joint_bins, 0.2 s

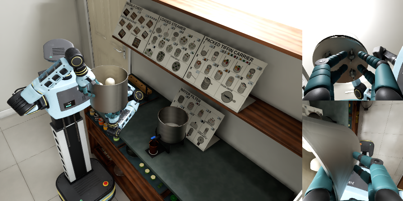R joints 129 19 -72 78 -51 108 -13, 364 -7 603, 0 27 -96, 1 -96 -27, 0, tips 18 -7 129, 19 7 131, -19 8 131, -19 -5 130. L joints 39 41 -81 112 43 100 102, 321 123 443, -5 1 100, -99 -10 -5, 23, tips 18 20 131, 19 -19 131, -19 -20 131, -19 20 131. Torso joints 814. Base. Camera 1236 -461 1317, -56 55 -62, 68 73 5

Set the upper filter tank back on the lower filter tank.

128 128 128 128 128 128 128 0 128 128 128 128 128 128 128 128 128 128 128 128 136 142 128 108 94 138 131 52 128 128 128 128 128 128 128 128 128 128 128 128 128 128 128 128
